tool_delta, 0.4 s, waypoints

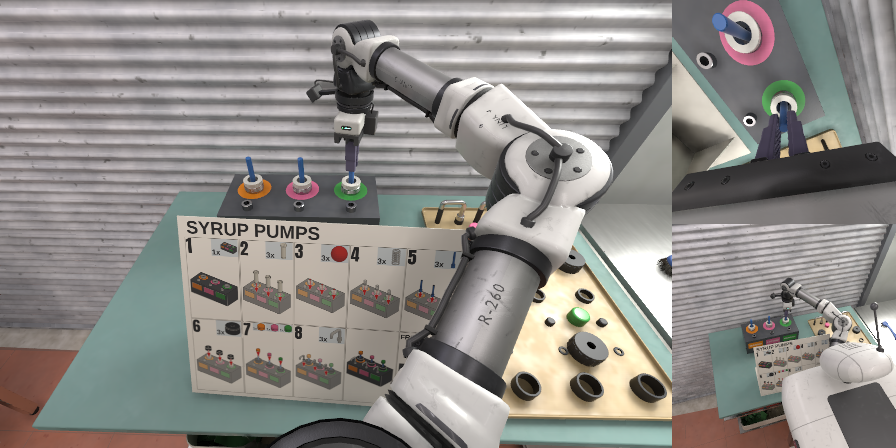R 34 364 568, 0 100 0, 27 0 96, 10. Base. Camera 566, 0 69 72, 100 0 0

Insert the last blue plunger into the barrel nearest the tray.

R500500501500500500520 B500500500
